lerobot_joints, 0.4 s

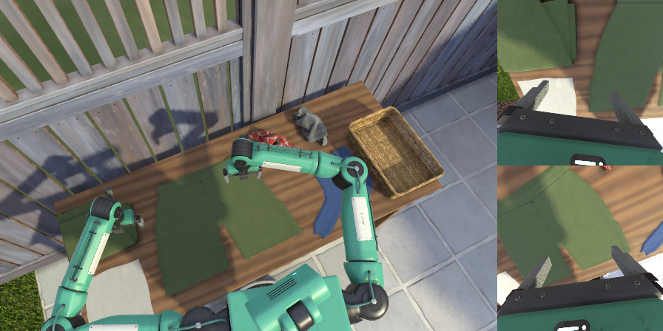R joints 98 10 -84 85 97 -98 76, 575 54 1099, 0 0 -100, 0 -100 0, 110. L joints 86 86 -77 110 93 -99 25, 465 513 1044, 0 0 -100, 0 -100 0, 110. Torso joints 637. Base. Camera 44 123 2326, 42 -7 -90, -15 -99 1
{"right_j1.pos": 98.0, "right_j2.pos": 9.6, "right_j3.pos": -83.7, "right_j4.pos": 84.7, "right_j5.pos": 97.1, "right_j6.pos": -98.2, "right_j7.pos": 76.1, "right_grip.pos": 100, "left_j1.pos": 85.9, "left_j2.pos": 85.6, "left_j3.pos": -76.9, "left_j4.pos": 110.2, "left_j5.pos": 92.8, "left_j6.pos": -98.5, "left_j7.pos": 24.8, "left_grip.pos": 100, "t1.pos": 636.7, "forward.pos": 0.0, "left.pos": 0.0, "turn_left.pos": 0.0}

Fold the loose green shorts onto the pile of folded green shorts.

{"right_j1.pos": 98.1, "right_j2.pos": 9.4, "right_j3.pos": -83.7, "right_j4.pos": 84.7, "right_j5.pos": 97.1, "right_j6.pos": -98.3, "right_j7.pos": 76.2, "right_grip.pos": 100, "left_j1.pos": 85.9, "left_j2.pos": 85.8, "left_j3.pos": -76.9, "left_j4.pos": 110.2, "left_j5.pos": 92.9, "left_j6.pos": -98.4, "left_j7.pos": 24.6, "left_grip.pos": 100, "t1.pos": 636.7, "forward.pos": -17.0, "left.pos": 56.6, "turn_left.pos": 0.0}
